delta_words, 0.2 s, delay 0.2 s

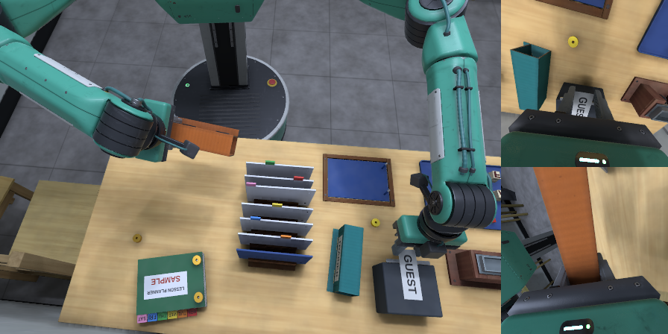R -181 587 352, 11 87 48, -21 50 -84, 43. L 328 692 114, -1 98 -18, 100 0 -6, 37. Base. Camera 768, -2 91 41, 100 2 0

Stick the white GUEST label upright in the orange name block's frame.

R right 0 close 8 L up 32 away 1 tipnear 3 close 3 B500500500
